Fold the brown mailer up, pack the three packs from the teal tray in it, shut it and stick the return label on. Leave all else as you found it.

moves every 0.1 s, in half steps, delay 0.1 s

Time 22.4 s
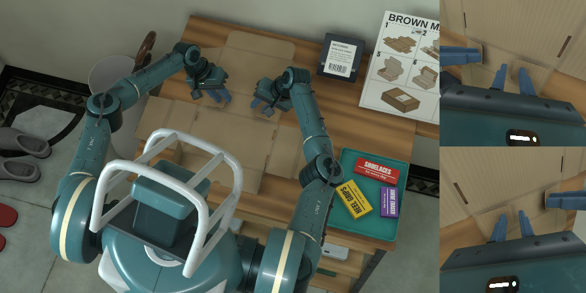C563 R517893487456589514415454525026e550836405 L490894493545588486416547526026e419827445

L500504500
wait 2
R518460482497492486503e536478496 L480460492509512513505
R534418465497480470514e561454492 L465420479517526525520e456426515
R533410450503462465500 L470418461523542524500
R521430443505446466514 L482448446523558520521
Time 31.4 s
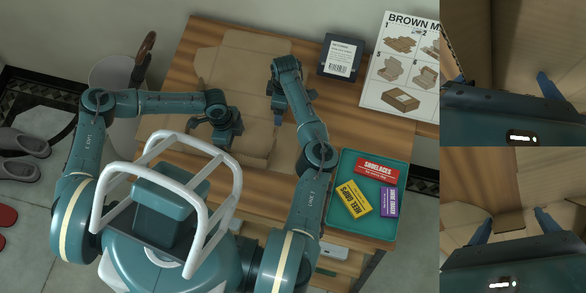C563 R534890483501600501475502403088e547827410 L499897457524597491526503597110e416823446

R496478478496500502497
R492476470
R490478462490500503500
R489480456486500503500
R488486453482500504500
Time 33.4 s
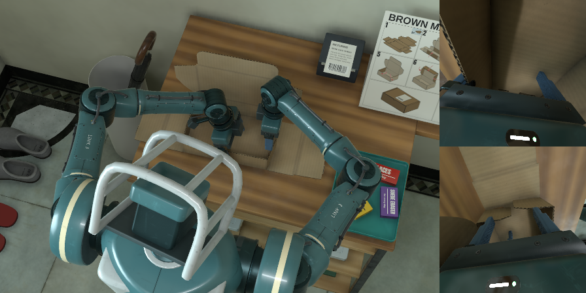C563 R526881458500600500475500403082e569825398 L499897457524597491526503596109e416822446

R481528498498500501495
R481528498
R480528501
hold
R493528499499500503507
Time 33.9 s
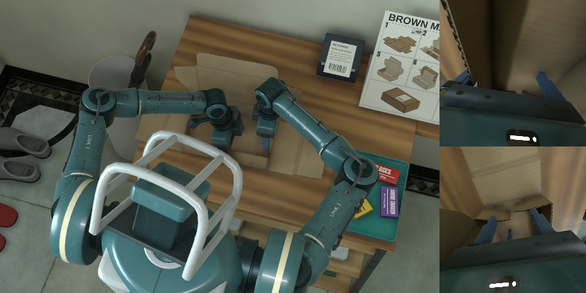C563 R523881458501600501475501403070e568826400 L499897457524597491526503597109e416822446

hold
hold
hold
hold
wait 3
L488466499
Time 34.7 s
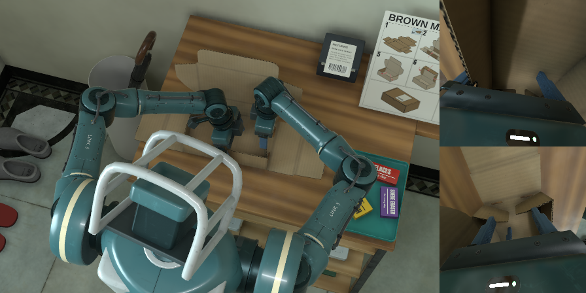C563 R522881459500600501475501403077e567826400 L499897457524597491526503596109e416822446

L479414502491498504494
L466386508495492503500e459436507
R500528496 L450400511498484505480e453434503
L437438518499472512500
L428476522499464516480
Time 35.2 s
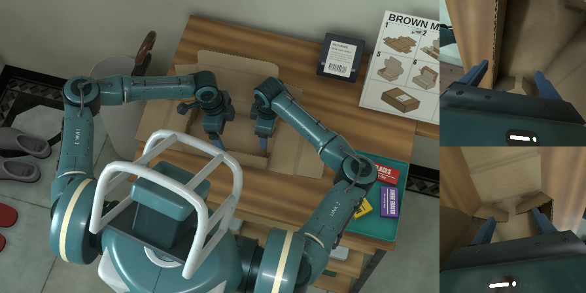C563 R522881459500600501475501403076e567826400 L491877458522597490520506598095e407811447

L427492525502460517500
L427496525502460517480
L429496524502460517500
L427496525502460517480e466478490
L428496527501458515500
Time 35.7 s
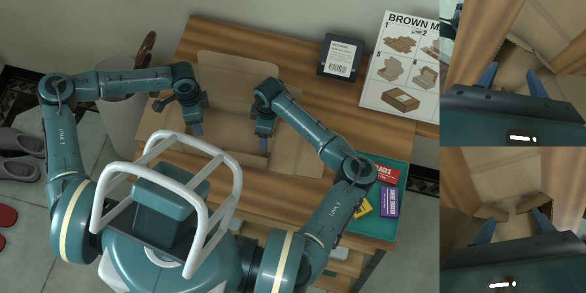C563 R522881459500600501475501403076e567826400 L471872463510599497482505598061e395805445

L427500527499456512480
L426508530496448506500
L423514534493438499481
L424518536492434493500
L425520537491432491484e444510472
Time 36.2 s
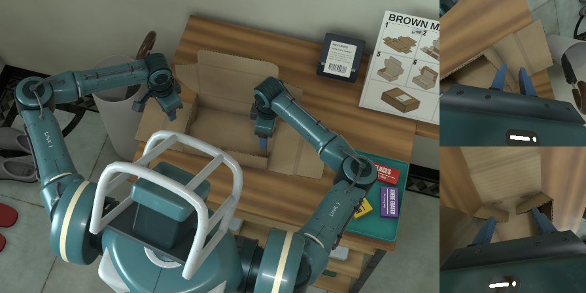C563 R522881459500600501475501403076e568826400 L450873471504600497438504578023e382804441

L424522540490432489500e447508470
L424530540492436493491
L427562538499452507500
L435586535505470520500
L461562521504488518500
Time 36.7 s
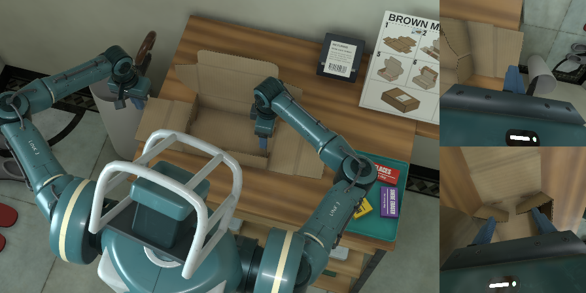C563 R522881459500600501475501403076e567826400 L429882481511599497405511530000e370808434

L488522508
hold
L503502501
hold
L501502502500500500500
L501502502
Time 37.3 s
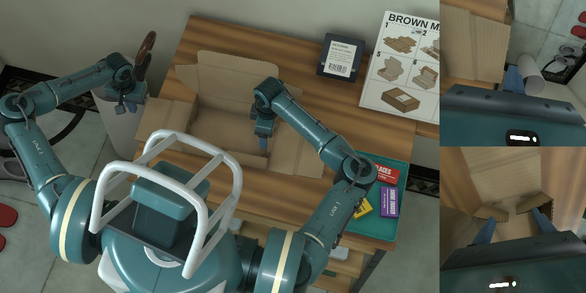C563 R522881459500600501475501403076e567826400 L424890484503600499403503525000e372810435

L502504504
hold
L501502502
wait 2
L501524502502500504500
L501546502501500506500
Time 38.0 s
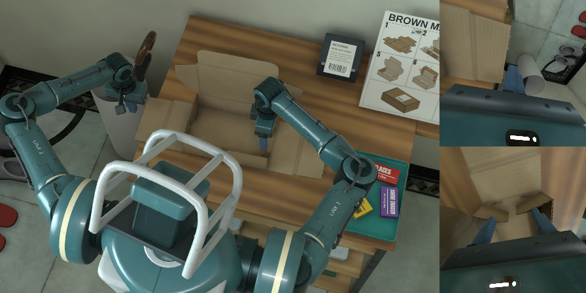C563 R522881459500600501475501403076e567826400 L424890484503600499403503525000e372811435

L500548500501500506500e515512508
L503538501e512510507
L509520500e509506505
L513508498e505502502
L514500497e506498504
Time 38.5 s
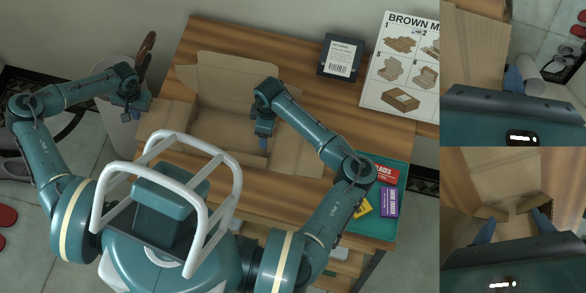C563 R522881459500600501475501403076e567826400 L425899484500600500403500525000e376814437

L512502496
hold
hold
L507502501
L509502500
hold
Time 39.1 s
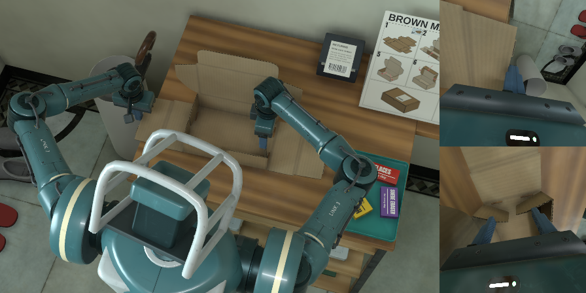C563 R522881459500600501475501403076e567826400 L427899483499600500403499525000e377814438

hold
L509490500496502488500
L511478499494502479500
L515470499491500469500
L521468496489500461500
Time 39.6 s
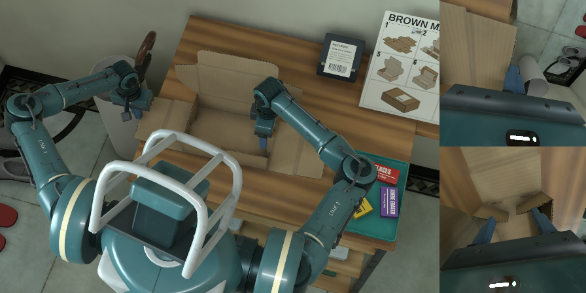C563 R522881459500600501475501403076e567826400 L427897483506600498403506525000e374814436

L526468494488500453500
L532470493485500447500
L540476491486502449500
L548478489489502454510
L550470489493500472500
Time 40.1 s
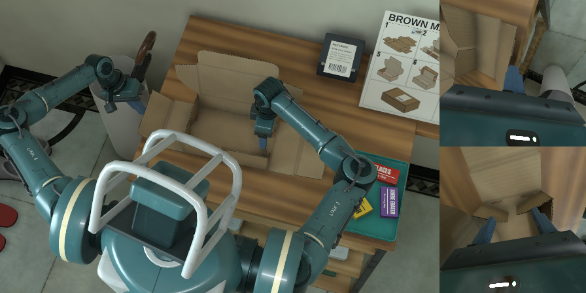C563 R521881459500600501475501403077e567826400 L433889481546588488415548522000e367817430

R503526496 L547460488497500490522e503486505
L550456489503500505500
L554462487503500514519
L557472485503500514500
L561486483501500511519
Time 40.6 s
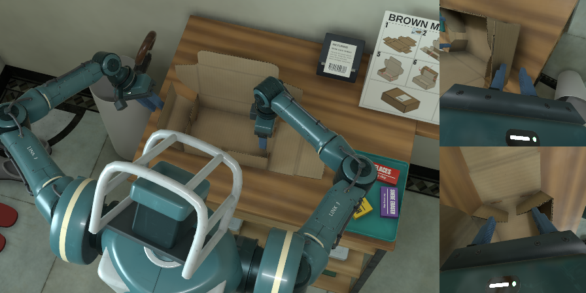C563 R521881459500600501475501403077e567826400 L446878478553584487419554521033e368815432

L561502483503502510500
L559514484503502510514
L553524485501500511500e544496525
L549530487503500510496e546496524
L549526491509500509500
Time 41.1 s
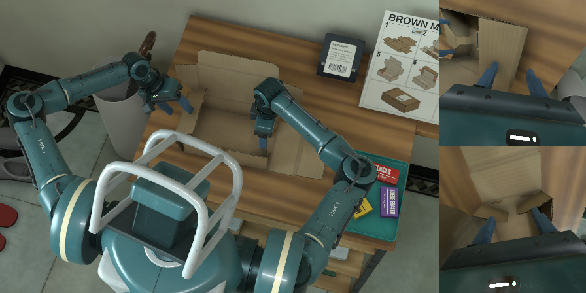C563 R521881459500600501475501403077e567826400 L462878474545589489414546522061e378813438

L547522495518498509488
R503528496 L535520503529494519500
L520524513537492531492
L509530518540492536500
L507540519539492534494
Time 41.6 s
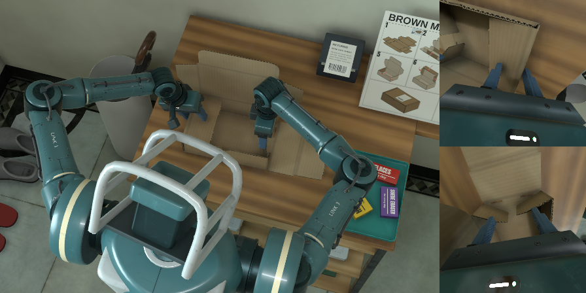C563 R522881459500600501475501403077e567826400 L471883474530595510407526526042e389808443

L503542523538494528500
L504544522534496519493
L502540521527496509496e529514505
Re502516495 L501534515518498500491e514514502
L495526512509500496500
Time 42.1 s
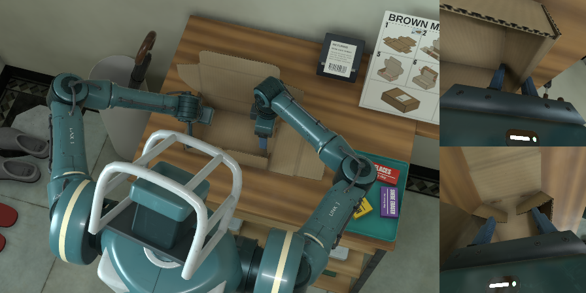C563 R522881459500600501475501403077e567826400 L472891479507590542403496524033e402808447

L490518507503502492470
L486514507500500496500
L483510506498498501500
L487508504
R501528497 L496504502
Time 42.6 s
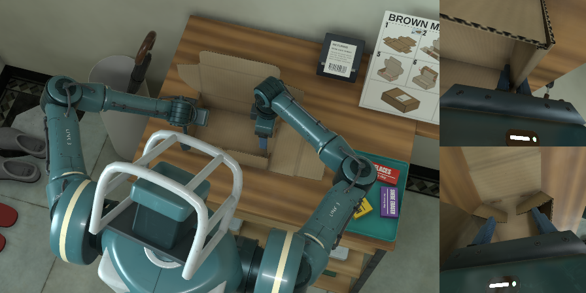C563 R522881459500600501475501403077e567826400 L470892480514588546403502525010e397809446

L497504504
hold
hold
L497512504498500501508
L497522504
L497534504
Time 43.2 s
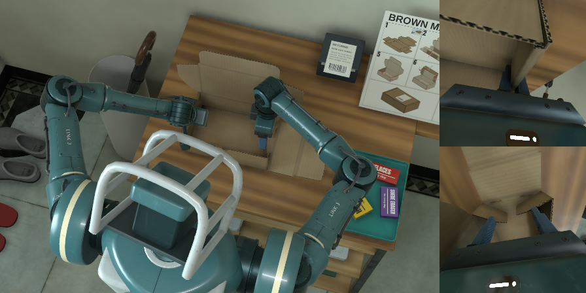C563 R522881459500600501475501403077e567826400 L469892480512588546403500526010e397809446

L496542502
L496550502
L496556502498500501506
L496550502e509524500
L496544502e509520500
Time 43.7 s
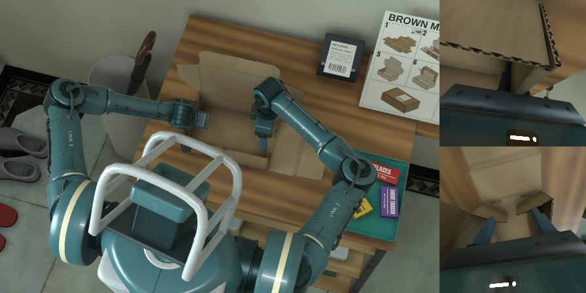C563 R522881459500600501475501403076e567826400 L469897480512589545403500526010e399812446

R501530497 L495524503e497510499
L495506503502500499490e493500499
R501530497 L497502504
hold
R501528497
R501526497
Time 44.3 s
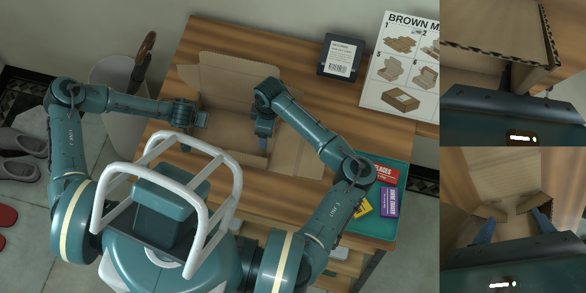C563 R522881459500600501475501403077e567827400 L469897480512589544403500526009e399811446

hold
L497502504
R504520496500500500490
R521486488500502500500
R538450477499508503480
R559442471502530508500e559472457
R573468464501550511485
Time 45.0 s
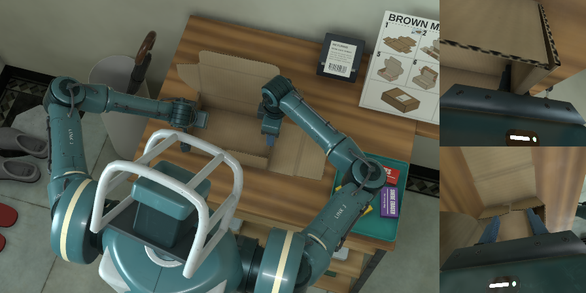C563 R527874455498600500470500405054e572824397 L469897480512589544403500525009e398811446

R574490465499560512500
R567500473497562513488
R558506482495564509500
R550510489495564507489
R546512493492564506500
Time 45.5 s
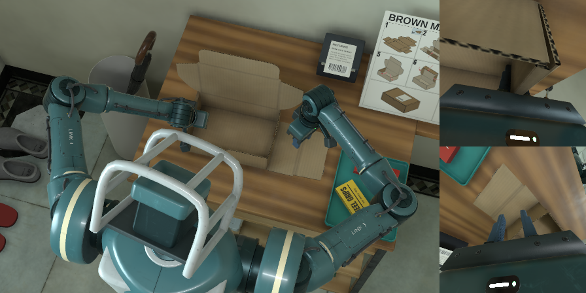C563 R546872447489599503423493437028e586824382 L469897480512589544403500526009e399810446

R545512496491564504489
R543512497491564504500e513498478
R546514497494564505493
R548520498493564504500
R548530498491562500495
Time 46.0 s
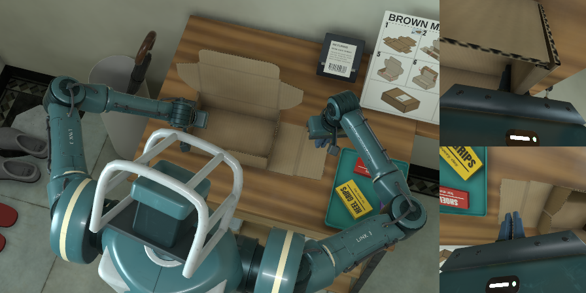C563 R558875446485599504401485494004e590824375 L469897480512589544403500526009e399810446

R550560502491546487500
R548584507493528477500
R528562506496512482500
hold
hold
